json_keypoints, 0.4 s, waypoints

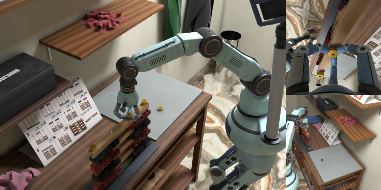R 537 285 281, 0 0 -100, 84 -54 0, 18, tips 0 -18 132, 15 8 132, -13 9 131. Base. Camera 306 1406 1289, 12 -78 -61, -99 -14 -1
{"arm": {"points": [536.5, 284.1, 400.9, 520.6, 294.9, 280.9, 552.7, 274.4, 280.9], "thumb": [0.0, -17.8, 131.6], "index": [15.1, 7.9, 131.6], "middle": [-13.4, 9.4, 131.2]}, "base": [0.0, 0.0, 0.000]}

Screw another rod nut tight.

{"arm": {"points": [537.1, 286.2, 401.9, 529.8, 295.1, 281.9, 544.8, 277.9, 281.9], "thumb": [0.0, -1.3, 120.1], "index": [-6.7, -3.3, 113.6], "middle": [4.9, -5.2, 114.1]}, "base": [0.0, 0.1, 0.000]}
